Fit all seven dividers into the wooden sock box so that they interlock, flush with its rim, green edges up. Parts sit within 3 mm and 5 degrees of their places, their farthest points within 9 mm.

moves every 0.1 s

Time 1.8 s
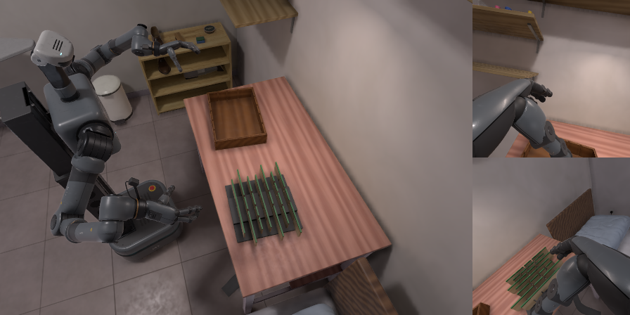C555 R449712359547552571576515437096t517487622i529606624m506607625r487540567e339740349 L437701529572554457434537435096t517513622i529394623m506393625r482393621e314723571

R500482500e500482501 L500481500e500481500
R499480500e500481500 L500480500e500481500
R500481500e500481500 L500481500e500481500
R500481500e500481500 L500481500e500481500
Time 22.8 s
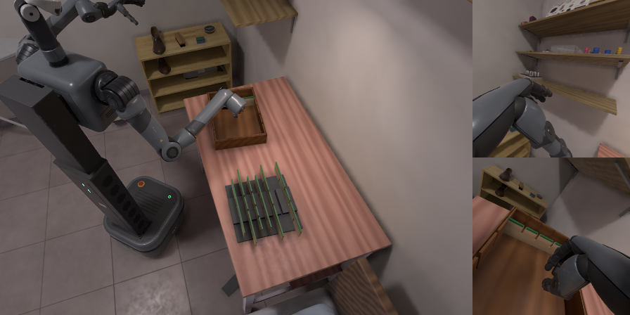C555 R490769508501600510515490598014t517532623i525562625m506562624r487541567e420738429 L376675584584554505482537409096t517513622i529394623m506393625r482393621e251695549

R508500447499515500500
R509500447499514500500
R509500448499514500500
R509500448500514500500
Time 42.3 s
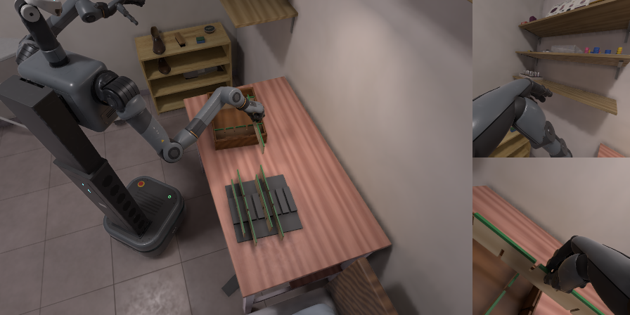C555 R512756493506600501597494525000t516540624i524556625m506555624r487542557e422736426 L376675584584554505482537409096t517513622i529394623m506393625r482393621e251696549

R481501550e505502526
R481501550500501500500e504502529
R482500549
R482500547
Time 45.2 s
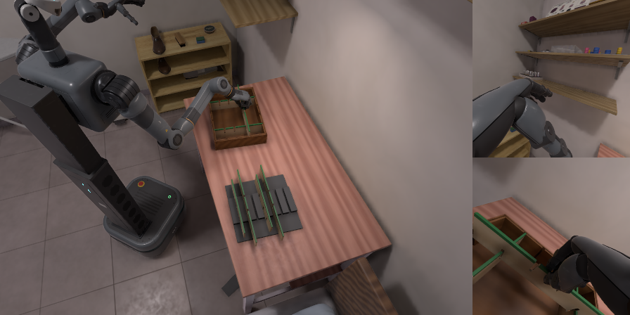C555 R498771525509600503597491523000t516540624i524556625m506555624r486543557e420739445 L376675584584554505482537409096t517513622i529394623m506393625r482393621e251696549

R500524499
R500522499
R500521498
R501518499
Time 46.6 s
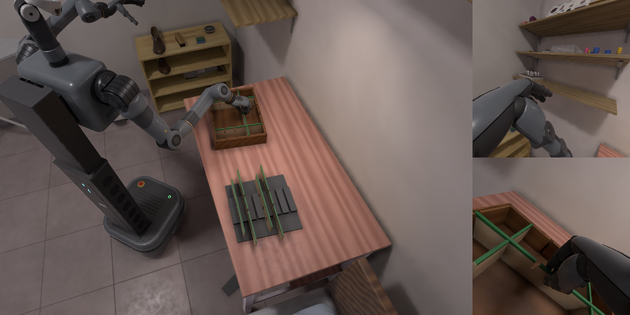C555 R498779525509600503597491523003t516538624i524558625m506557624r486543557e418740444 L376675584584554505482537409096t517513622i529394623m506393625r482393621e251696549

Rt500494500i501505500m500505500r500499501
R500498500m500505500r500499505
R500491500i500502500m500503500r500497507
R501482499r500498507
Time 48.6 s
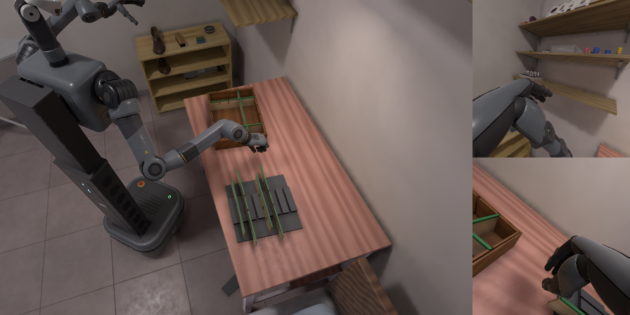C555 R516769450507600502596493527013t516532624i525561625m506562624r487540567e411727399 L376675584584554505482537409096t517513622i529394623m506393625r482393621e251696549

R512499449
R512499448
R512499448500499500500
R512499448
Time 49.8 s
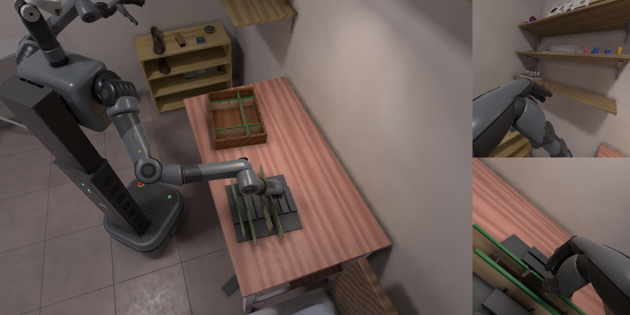C555 R529773395506600502595493530013t516532624i525561625m506562624r487540567e416711385 L376675584584554505482537409096t517513622i529394623m506393625r482393621e251696549

hold
hold
R500501501
R500505501
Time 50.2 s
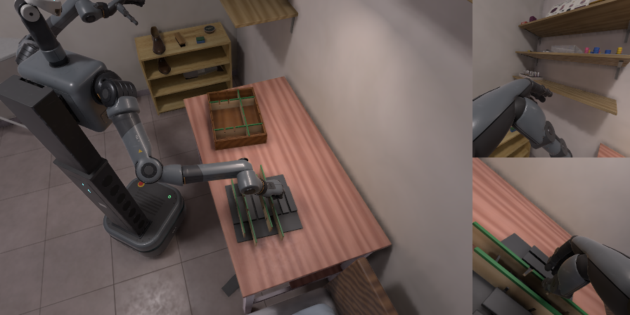C555 R529774395506600502595493529013t516532624i525561625m506562624r487540567e416712386 L376675584584554505482537409096t517513622i529394623m506393625r482393621e251696549

R500510501499500501500
R500512501
R500512500
R500510500
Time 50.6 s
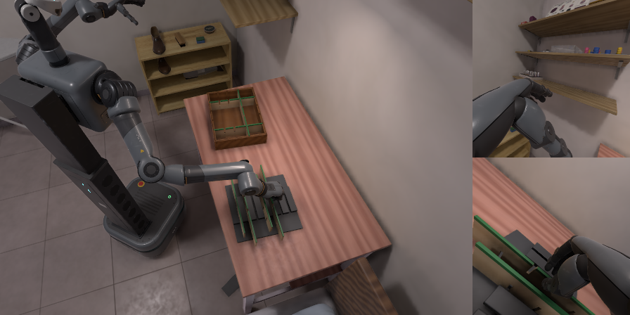C555 R529779395505600501595495530013t516532624i525561625m506562624r487540567e417713387 L376675584584554505482537409096t517513622i529394623m506393625r482393621e251696549

R500508500
hold
hold
hold
hold
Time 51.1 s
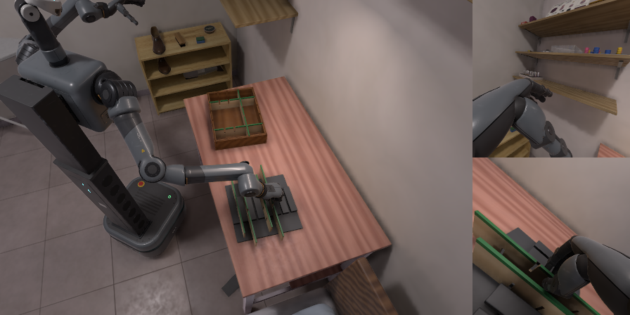C555 R529781395505600501595495530013t516532624i525561625m506562624r487540567e417714388 L376675584584554505482537409096t517513622i529394623m506393625r482393621e251696549

hold
R500500499
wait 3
Rt500506500i499494500m500496500
hold
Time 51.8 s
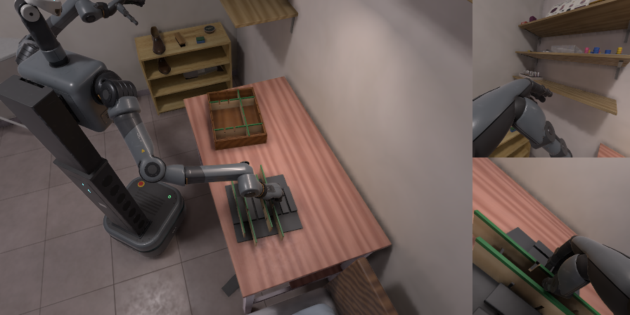C555 R529781395505600501595495530012t516533624i525561625m506561624r487540567e417714388 L376675584584554505482537409096t517513622i529394623m506393625r482393621e251696549

Rt500506500i499494500m500495501
Rt500506499i499494499m500495500
Rt500501499i500498499m500495500
Rt501502499i500497499m500499499
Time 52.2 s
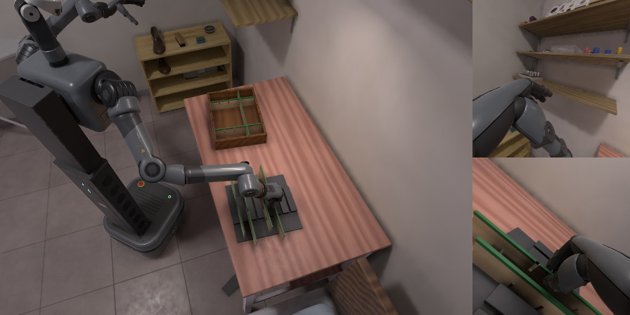C555 R529781395505600501595495530002t516537624i524556625m506555625r487540567e417714388 L376675584584554505482537409096t517513622i529394623m506393625r482393621e251696549

Rt502514495i499492497m500495497r500500499
Rt504526490i499487495m500491495r500500497
R499499500t505533484i499483492m500486492
Ri499482492r500500497
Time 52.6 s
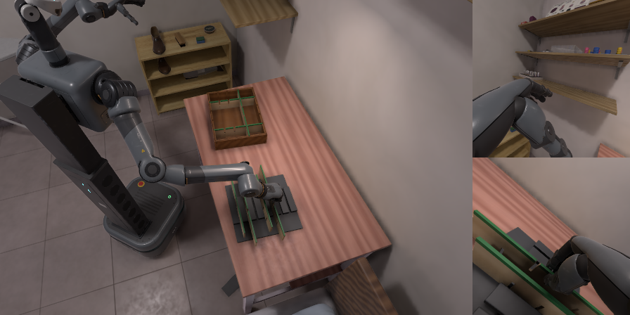C555 R529781395505600501595495529000t516539623i524555625m506555624r487540564e417714388 L376675584584554505482537409096t517513622i529394623m506393625r482393621e251696549

R500495500t505530485r500500497
R500487500r500500497
R500474501r500500497
R500461501
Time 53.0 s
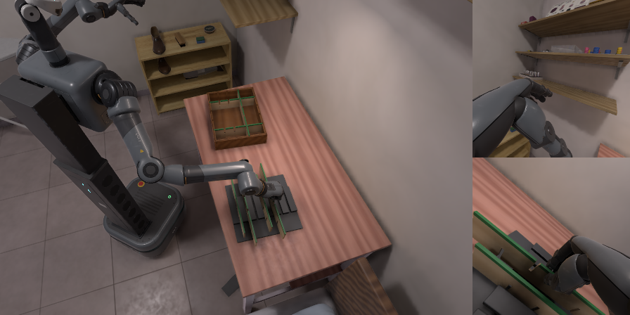C555 R529775395506600501595494529000t516540623i524555625m506554624r487540561e416712386 L376675584584554505482537409096t517513622i529394623m506393625r482393621e251696549

R499455503r500501497
R497457507
R494468517
R489483530r500501498
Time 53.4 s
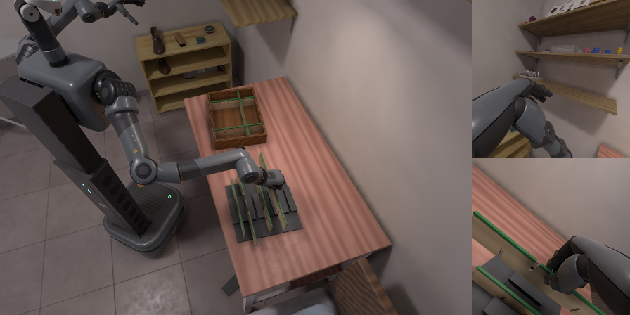C555 R527758399506600500595494529000t516540623i524555625m506554624r487541558e414707381 L376675584584554505482537409096t517513622i529394623m506393625r482393621e251696549

R486495541
R483500548501501500500
R482501551
R481501552
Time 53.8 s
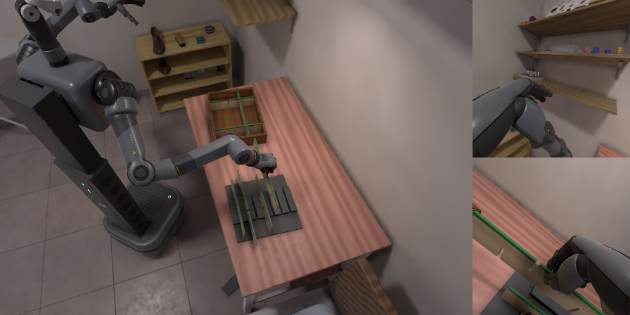C555 R520756419506600501596494528000t516540623i524555625m506554624r487542556e409711383 L376675584584554505482537409096t517513622i529394623m506393625r482393621e251696549

R481501551
R482501551500500500500
R482501551e504512511
R482500551500501500500e506512513
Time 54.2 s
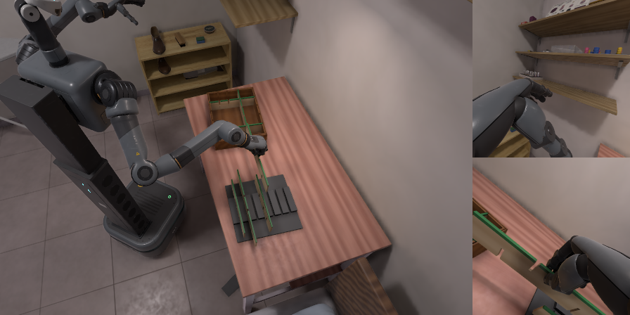C555 R512756441506600501596494528000t516540623i524555625m506554624r487542556e409718387 L376675584584554505482537409096t517513622i529394623m506393625r482393621e251696549

R482500551
R482501551
R482501551500500501500
R482500551
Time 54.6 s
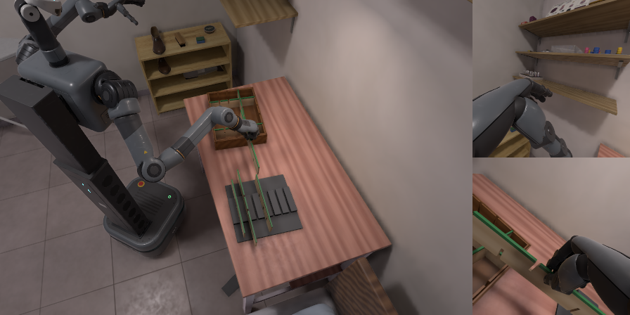C555 R504756464506600501596494527000t516540623i524555625m506554624r487542556e413724395 L376675584584554505482537409096t517513622i529394623m506393625r482393621e251696549

R482500551
R482501550500501500500
R482501551
R482500551e515510530
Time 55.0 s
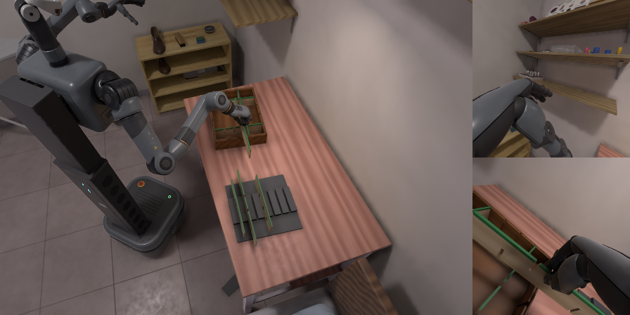C555 R496756487506600501597494525000t516540623i524555625m506554624r487542556e419730407 L376675584584554505482537409096t517513622i529394623m506393625r482393621e251696549

R482500551500500500500e515508531
R482500550e513509535
R482500549500501500500e511509537
R483500548e509507538
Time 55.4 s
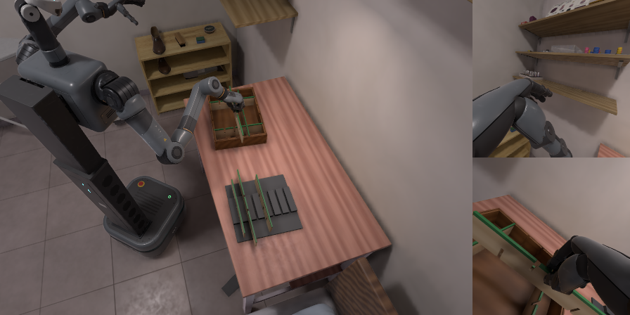C555 R488756509506600501597494525000t516540623i524555625m506554624r487542556e425734423 L376675584584554505482537409096t517513622i529394623m506393625r482393621e251696549

R486502540e506505532
R490506528e502503521
R494507515501500500500e500502511
R498506505
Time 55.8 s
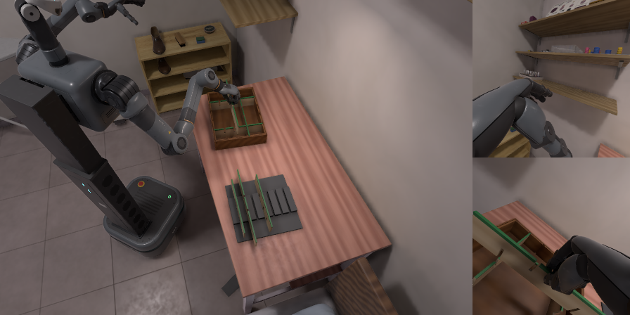C555 R483758523506600501597494524000t516540623i524555625m506554624r487542556e426735433 L376675584584554505482537409096t517513622i529394623m506393625r482393621e251696549

R500504500
hold
hold
hold
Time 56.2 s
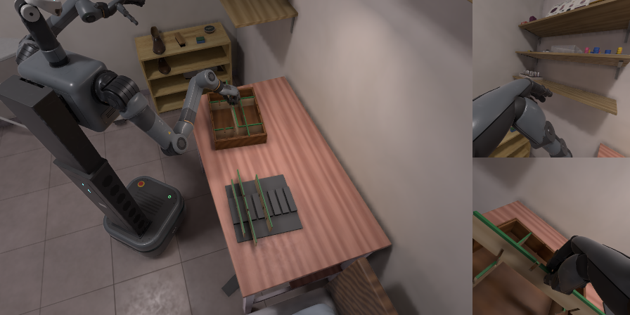C555 R483759523506600501597494524000t516540623i524555625m506554624r487542556e426736433 L376675584584554505482537409096t517513622i529394623m506393625r482393621e251696549

R497504498501502498500
R496508497502502496500
R497508498
R499506499
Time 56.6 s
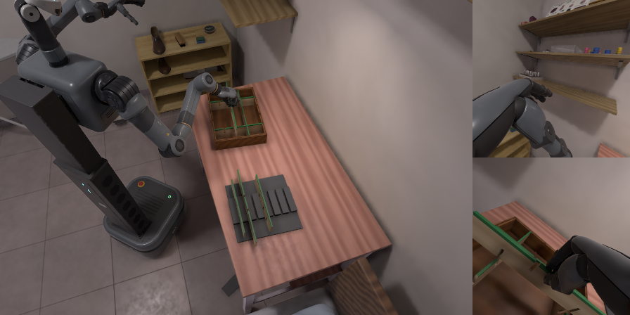C555 R482762522510599503597490522000t516540623i524555625m506554624r487542556e424737431 L376675584584554505482537409096t517513622i529394623m506393625r482393621e251696549

R500506500500501500500
R500506500
R500507500
R500508499
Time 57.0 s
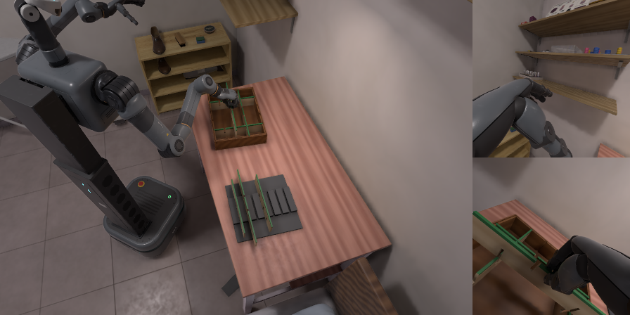C555 R482765522510599503597490521000t516540623i524555625m506554624r487542556e423737431 L376675584584554505482537409096t517513622i529394623m506393625r482393621e251696549

R500506499
hold
hold
R500509500
R500515500
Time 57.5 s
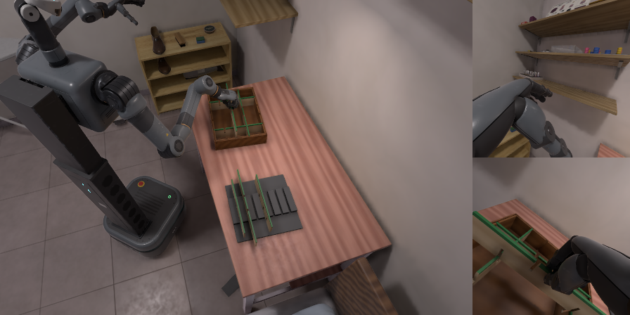C555 R482767522510599503597490521000t516540623i524555625m506555624r487542556e422737431 L376675584584554505482537409096t517513622i529394623m506393625r482393621e251696549

R500520500500499500500
R500523500
R500524499500500500500t504529486i498481491m500487493r500501500
R501522498
